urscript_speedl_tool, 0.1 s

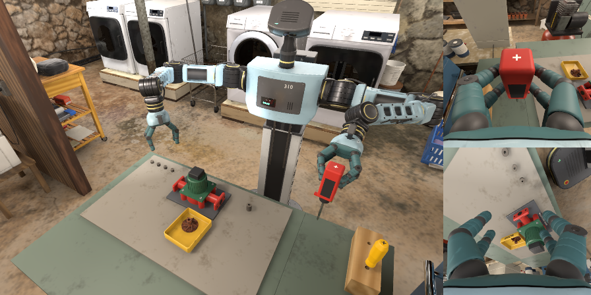R -238 575 802, 10 98 -19, 91 -1 42, 80, tips 19 -48 131, 19 48 131, -19 48 131, -19 -48 132. L 289 474 489, -53 45 -72, -81 1 59, 35, tips 20 25 130, 19 -26 131, -19 -25 131, -19 26 131. Base. Camera 766, -1 60 80, 100 2 0

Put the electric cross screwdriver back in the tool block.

speedl(in_tool([0.000, 0.000, 0.000, 0.00, 0.00, 0.00]), a=5) # right
rq_move(73) # right
set_thumb([0.000, 0.000, 0.000]) # right
set_index([0.000, 0.000, 0.000]) # right
set_middle([0.000, 0.000, 0.000]) # right
set_ring([0.000, 0.000, 0.000]) # right
speedl(in_tool([-0.024, -0.225, -0.056, 0.13, 0.00, -0.08]), a=5) # left
rq_move(210) # left
set_thumb([0.000, 0.000, 0.000]) # left
set_index([0.000, 0.000, 0.000]) # left
set_middle([0.000, 0.000, 0.000]) # left
set_ring([0.000, 0.000, 0.000]) # left
set_base([0.000, 0.000, 0.00])
